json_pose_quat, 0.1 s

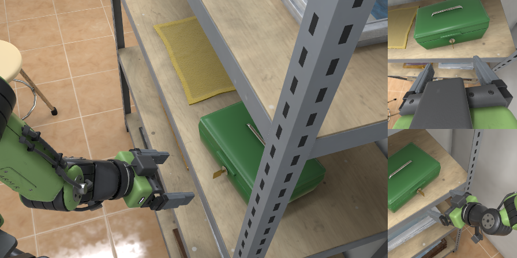R 308 -374 91, 68 -46 -57, -57 -82 -2, 94. Camera -107 -582 821, 58 24 -78, 44 -90 5
{"arm": {"position": [0.308, -0.374, 0.091], "rotation": [0.130, 0.845, -0.269, 0.445], "gripper": 0.094}}

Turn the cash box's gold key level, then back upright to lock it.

{"done": true}
